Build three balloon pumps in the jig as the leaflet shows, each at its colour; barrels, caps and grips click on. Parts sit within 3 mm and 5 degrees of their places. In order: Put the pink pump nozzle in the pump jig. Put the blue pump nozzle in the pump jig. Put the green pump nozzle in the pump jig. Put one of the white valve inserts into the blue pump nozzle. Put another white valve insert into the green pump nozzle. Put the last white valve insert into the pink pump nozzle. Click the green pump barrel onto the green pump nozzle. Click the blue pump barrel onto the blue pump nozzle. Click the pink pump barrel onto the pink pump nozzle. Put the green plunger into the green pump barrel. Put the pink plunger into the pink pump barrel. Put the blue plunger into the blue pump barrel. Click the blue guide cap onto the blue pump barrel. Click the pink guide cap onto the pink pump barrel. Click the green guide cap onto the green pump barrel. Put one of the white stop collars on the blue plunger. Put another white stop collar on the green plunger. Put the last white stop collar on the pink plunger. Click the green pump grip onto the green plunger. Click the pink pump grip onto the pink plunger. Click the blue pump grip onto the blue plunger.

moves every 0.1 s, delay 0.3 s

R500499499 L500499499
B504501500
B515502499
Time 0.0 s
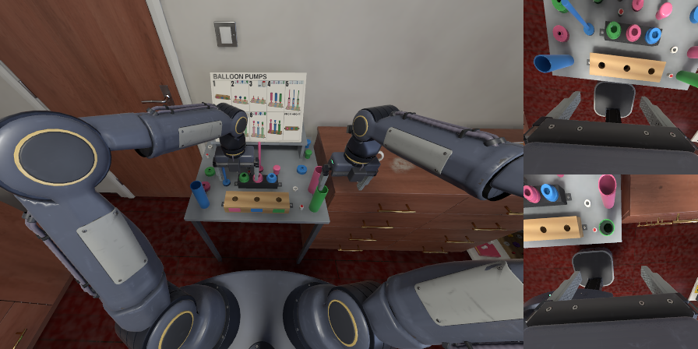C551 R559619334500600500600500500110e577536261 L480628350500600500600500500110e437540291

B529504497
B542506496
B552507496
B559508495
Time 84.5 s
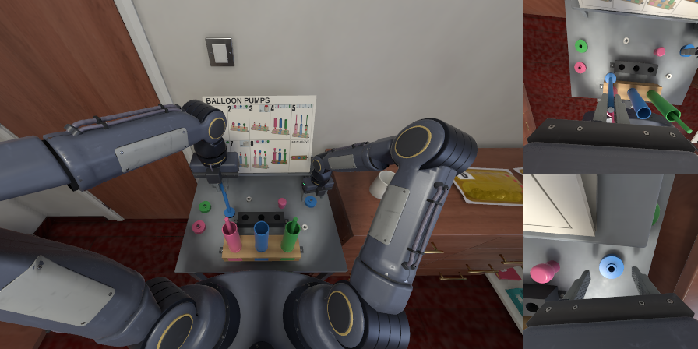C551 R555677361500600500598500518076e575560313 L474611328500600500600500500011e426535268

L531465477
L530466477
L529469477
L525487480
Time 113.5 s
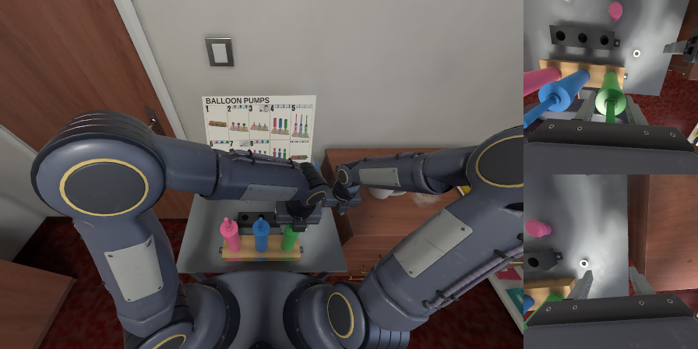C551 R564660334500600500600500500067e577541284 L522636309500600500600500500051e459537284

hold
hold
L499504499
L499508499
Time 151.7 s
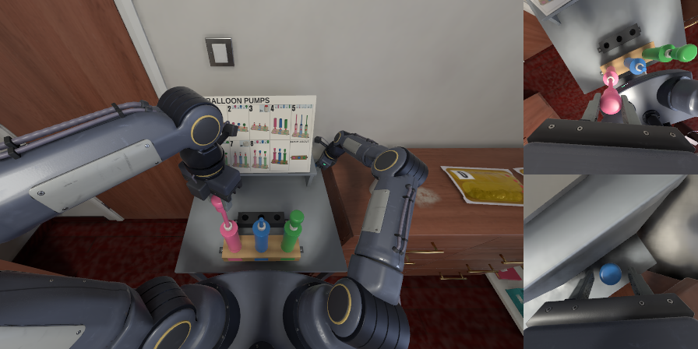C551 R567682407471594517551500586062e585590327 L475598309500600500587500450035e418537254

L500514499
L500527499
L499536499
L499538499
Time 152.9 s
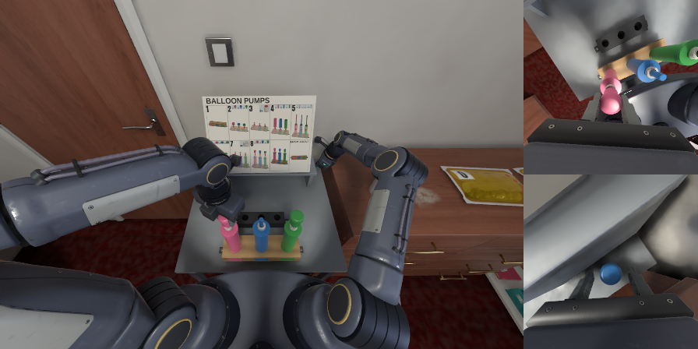C551 R567682407471594517551500586062e585590327 L475620309500600500587500450035e420536258

R499499499500500500460
R500499499500500500460
R500499499
R500499499500500500460
R499499499500500500460
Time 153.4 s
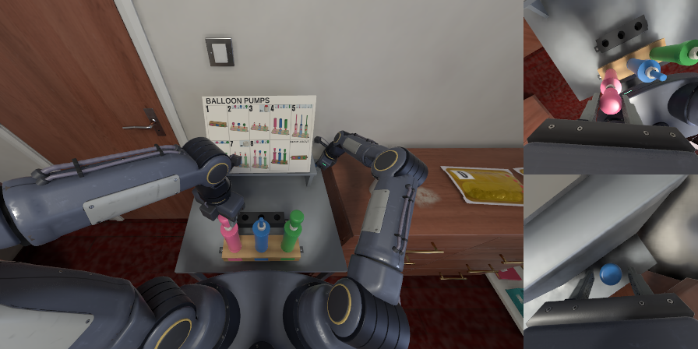C551 R567682407471594517551500586060e585590327 L475620309500600500587500450053e420536258

R499499499500500500490
R500499499500500500490
R500498499500500500490
R501492499 L499494499
R502484498 L498487498
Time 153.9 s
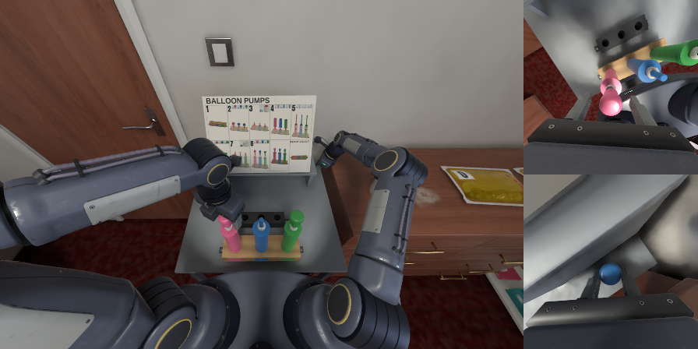C551 R567682407471594517551500586036e585590327 L475620309500600500587500450070e420536258

R503474497 L491476498
R503467496 L483468499
R502458493 L478464499
R500454488 L478466499
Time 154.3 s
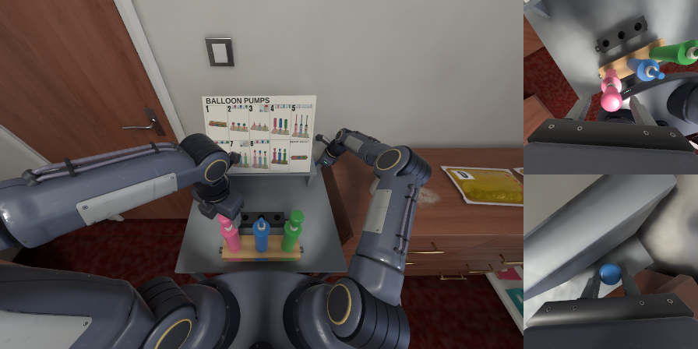C551 R568676407471594517551500586036e585587326 L473615308500600500587500450070e419536255

R498456475 L482473499
R496463462 L489483499
R496470453 L495493498
R494473450 L498497499
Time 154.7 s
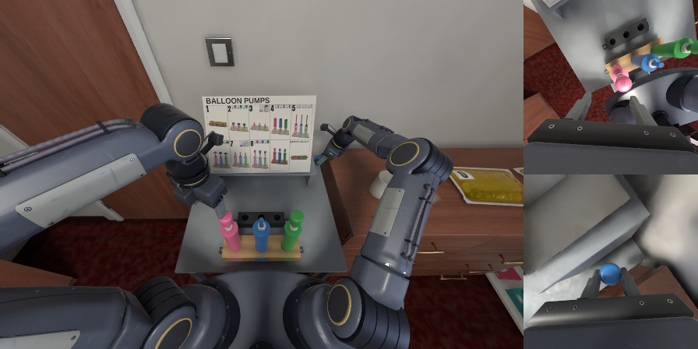C551 R569660403471594517551500586036e586578321 L466602309501600500587500450070e415538249

R490475449
R485475451
R478475454
R473475458500499500500
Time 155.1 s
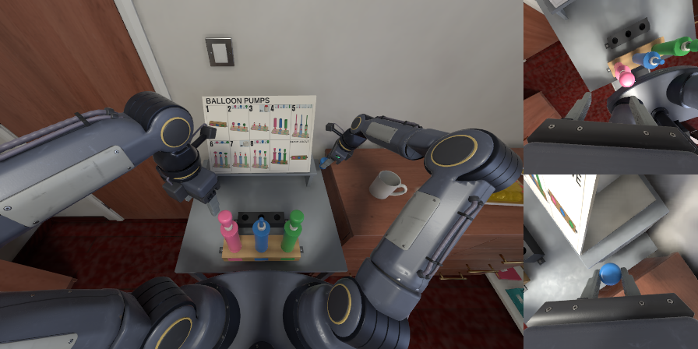C551 R566648384471594518551500586036e588560306 L464599309500600500587500450070e414539247

R468475460
R465475462
R464476464
R463475463 L500500499
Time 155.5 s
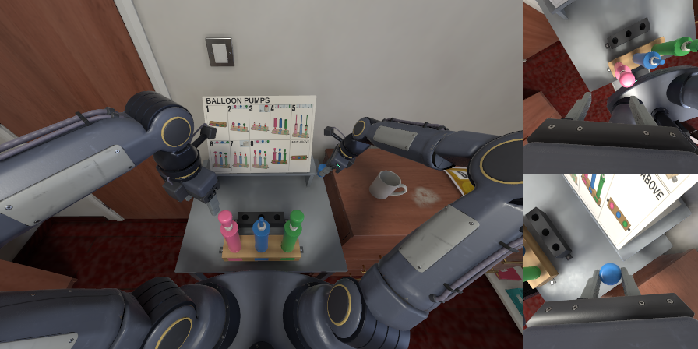C551 R555636364471594518550499586036e584545285 L464600309500600500587500450070e415539247

R463476463
R464476463
R464476464
R463475463
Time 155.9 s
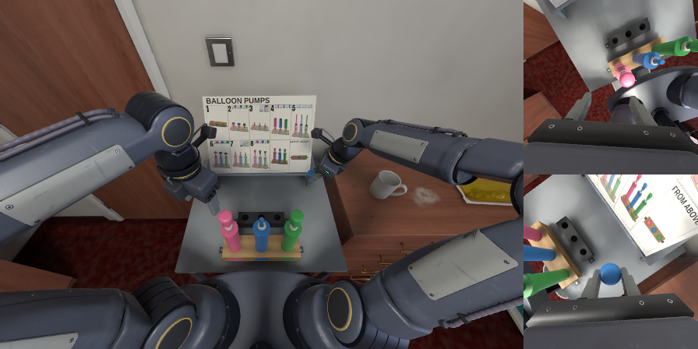C551 R540626349471594518550499586036e580539271 L464600309500600500587500450070e415538248

R463476463
R464476464499499501500
R464476464
R464476463
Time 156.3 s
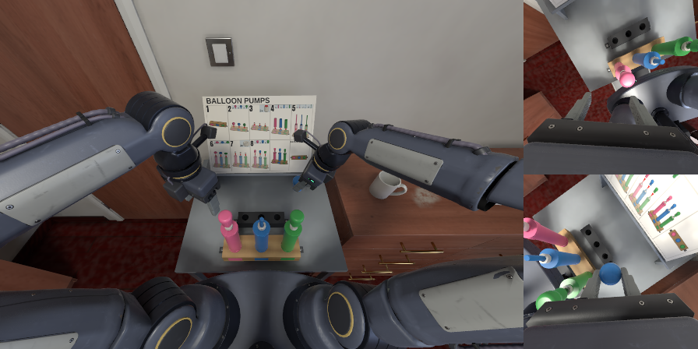C551 R526618336471594518550499586036e578537262 L464600309500600500587500450070e415538248

R464477464
R465479465
R470494470
R477511477
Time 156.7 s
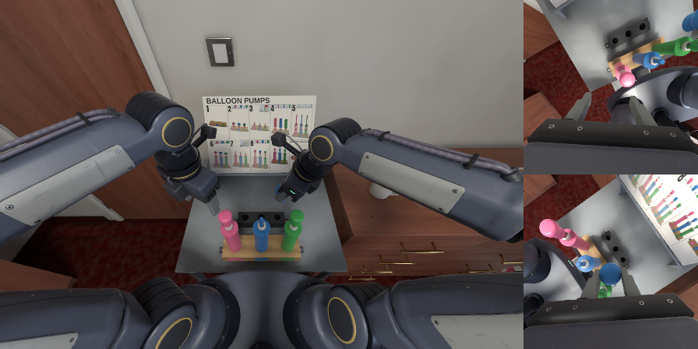C551 R509607319471594517550500587036e578536253 L464600309500600500587500450070e415538248

R486518486
R495516495
R499510499
hold
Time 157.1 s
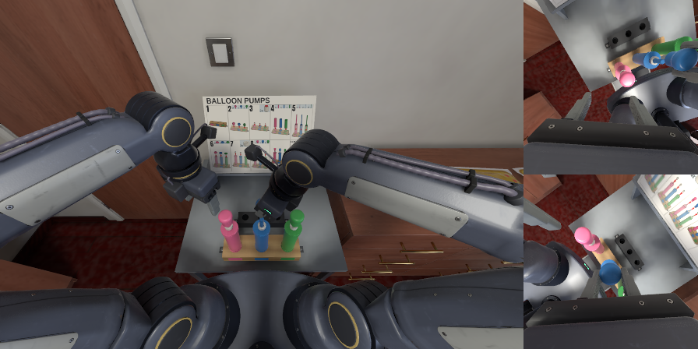C551 R499608309471594517550500587036e578536255 L464600309500600500587500450070e415539248

hold
hold
hold
hold
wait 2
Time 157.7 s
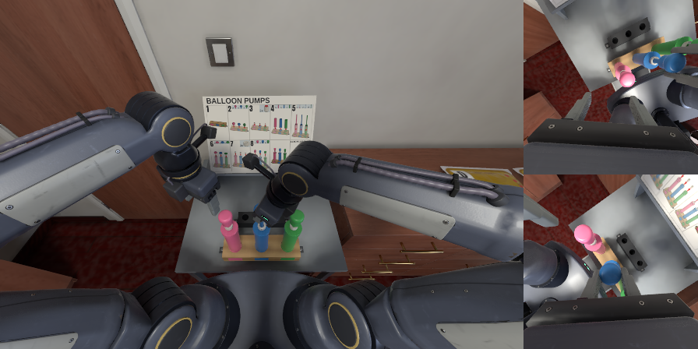C551 R499611309470594517550500587036e578536256 L464600309500600500587500450070e415539248

hold
R501500499
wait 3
R501504499
R502508498
R502511498
R501512499
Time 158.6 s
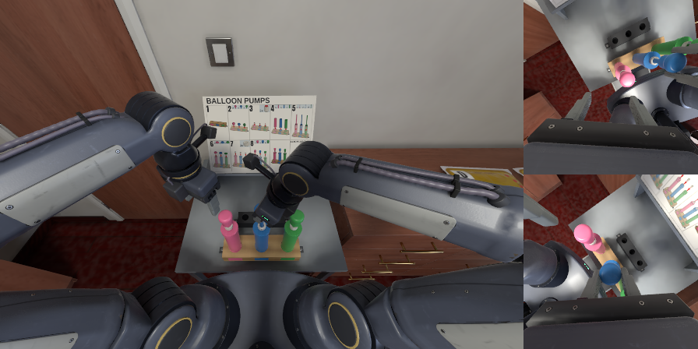C551 R499611309470594517550500587036e578536255 L464600309500600500587500450070e415539248

R500515499
R500515499
R499513499
R499511499
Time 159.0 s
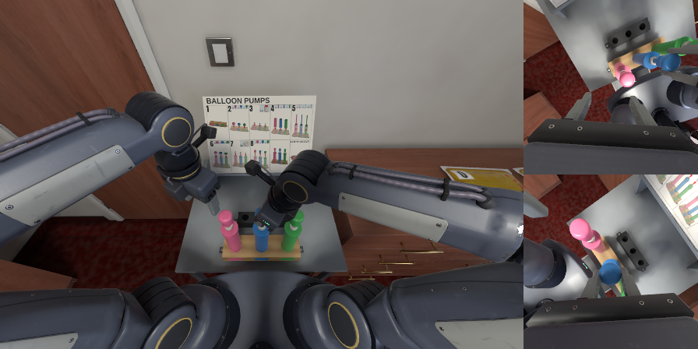C551 R500616309470594517550500587036e578536256 L464600309500600500587500450070e415539248

R500512499
R502510499
R503504499
R503495499
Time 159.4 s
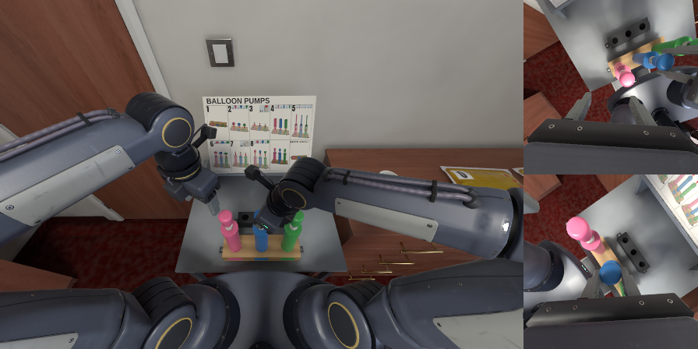C551 R499619310469593518550500587036e577536259 L464600309500600500587500450070e415539248

R502479499
R501464499
R501466498
R500476499
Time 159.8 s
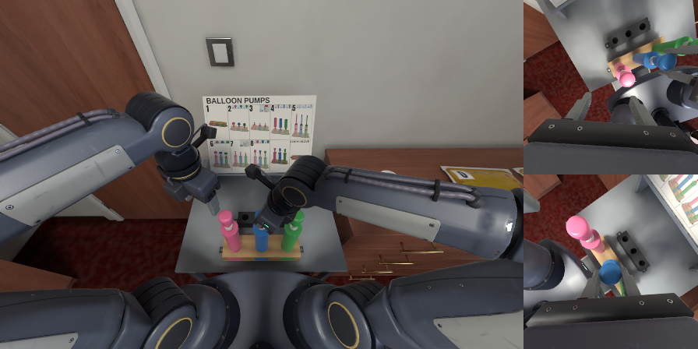C551 R499616309470594517550500587036e578536256 L464600309500600500587500450070e415539247

R500489500
R500496500
hold
hold
